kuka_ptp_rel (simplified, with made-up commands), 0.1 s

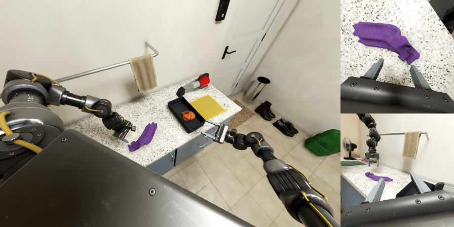R joints 41 14 -48 44 -63 48 157, 539 -10 442, 0 100 9, 93 -3 38, 70. L joints 72 73 -121 121 -38 -28 -144, 319 420 359, 14 -8 -99, -99 -3 -13, 72. Torso joints 941. Base. Head 25 52. Camera 118 32 1043, 56 26 -79, 42 -91 0

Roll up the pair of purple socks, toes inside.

R: PTP_REL {A1 -0.11, A2 0.03, A3 0.18, A4 0.22, A5 -0.03, A6 -0.20, A7 0.03}
L: PTP_REL {A1 -0.56, A2 -0.29, A3 0.17, A4 -0.08, A5 0.11, A6 -0.40, A7 3.33}
